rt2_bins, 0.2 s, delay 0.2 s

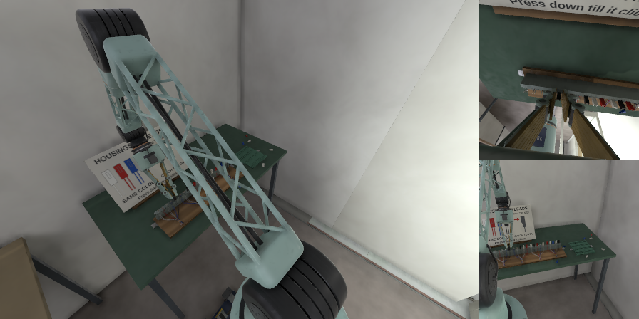R 680 -100 95, -57 0 -82, 0 -100 0, 15. Camera 35 145 820, 49 -58 -65, -76 -64 0

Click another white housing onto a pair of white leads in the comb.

0 127 125 137 128 128 128 233
